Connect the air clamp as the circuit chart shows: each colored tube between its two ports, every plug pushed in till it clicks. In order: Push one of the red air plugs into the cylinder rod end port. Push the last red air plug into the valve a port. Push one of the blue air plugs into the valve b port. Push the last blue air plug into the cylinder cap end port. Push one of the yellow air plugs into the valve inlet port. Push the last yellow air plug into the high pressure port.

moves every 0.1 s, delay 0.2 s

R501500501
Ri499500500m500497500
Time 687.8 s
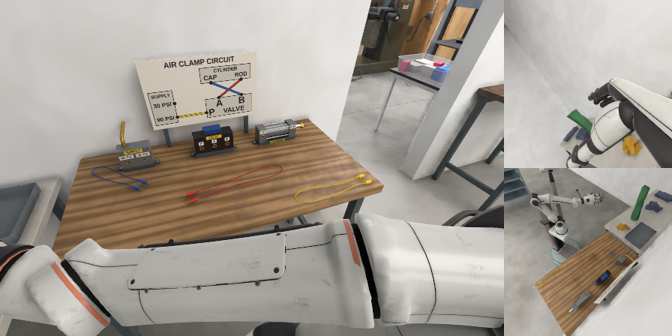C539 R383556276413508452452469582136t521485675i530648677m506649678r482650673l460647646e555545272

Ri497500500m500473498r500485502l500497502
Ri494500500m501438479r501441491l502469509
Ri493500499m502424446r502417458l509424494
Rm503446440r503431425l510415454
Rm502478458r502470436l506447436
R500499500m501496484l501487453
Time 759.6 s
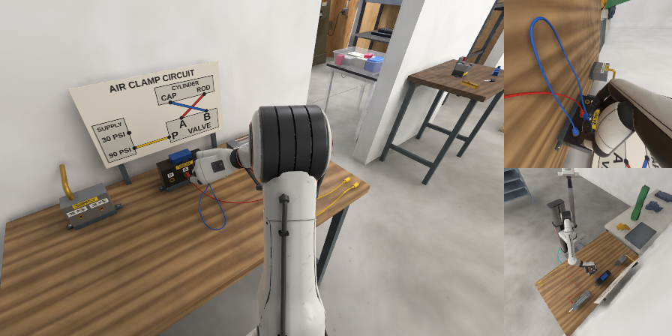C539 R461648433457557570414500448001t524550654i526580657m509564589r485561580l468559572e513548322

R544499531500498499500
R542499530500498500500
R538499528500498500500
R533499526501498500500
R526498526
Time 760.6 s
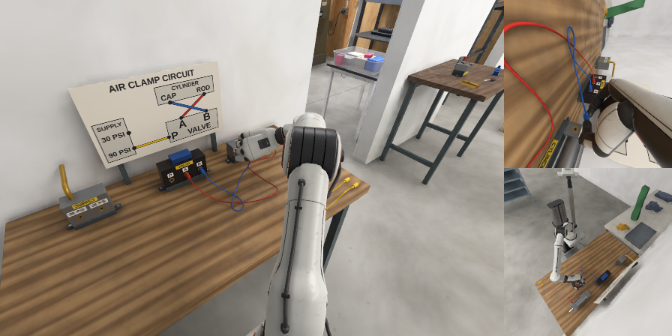C539 R489648461453557567418499443001t524550654i526580657m509564589r485561580l468559572e526569344

Rt501504498i501495498m500500499r500500499
Rt501503499i501497499m500500501r501500500
R500499499r500499501l501499501
Rt500503499m500499502r500499502l501499502
R500499499m500499502
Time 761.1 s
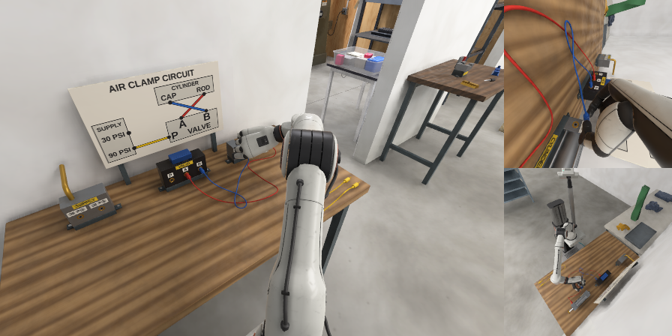C539 R488648462453557568418500443001t525550654i526580657m509564590r486561580l469559572e526571345

hold
hold
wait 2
R499503499500499500500
R498508500
R497513501499499499500
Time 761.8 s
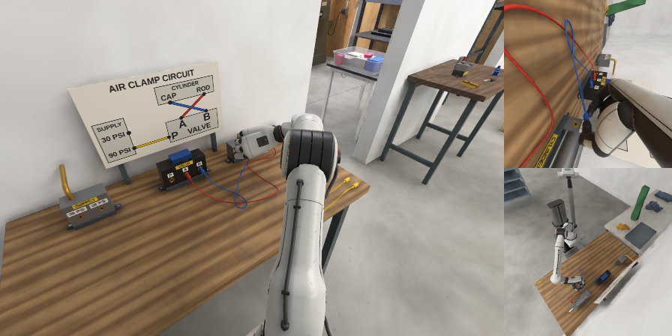C539 R488649462453557567418500443001t524550655i526580657m509563592r486560581l469558574e526571346

R497513501499499499500
R497512502499498499500
R497510502498498498500
R497505502
R497502501
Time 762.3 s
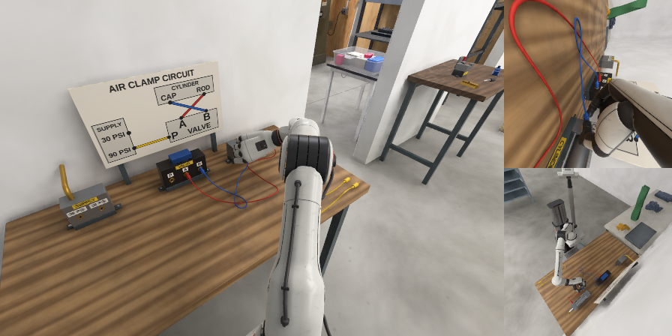C539 R487656464452560564420500440001t524550655i526580657m509563592r486560581l469558574e526577350

hold
R500499499
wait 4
R499499498
hold
hold
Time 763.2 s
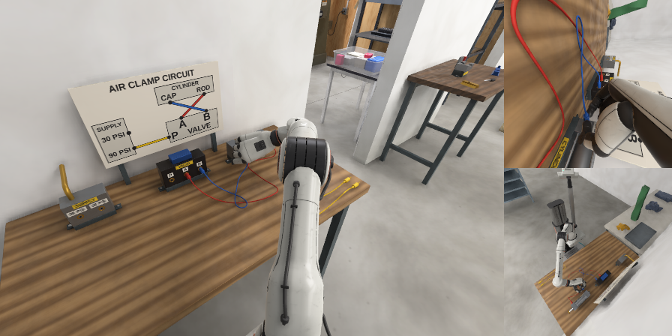C539 R486657464452560564420500440001t524550655i526580657m509563592r486560581l469558574e525578350

hold
R499498499
R499498500
R499498502
R499499502
R498499502
R497498502
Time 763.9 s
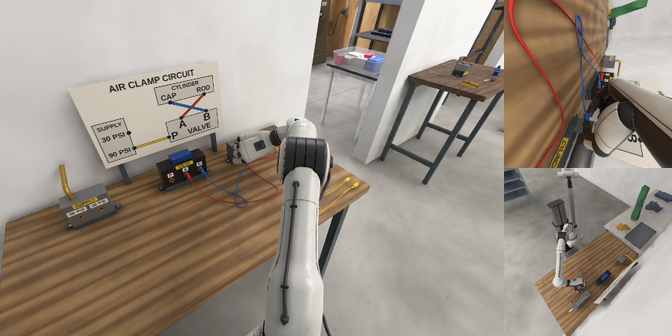C539 R486657465452560564420500440001t524550655i526580657m509563592r486560581l469558574e525579351

R497498502
R498499502
R498499502
hold
Rt501504499i500496498
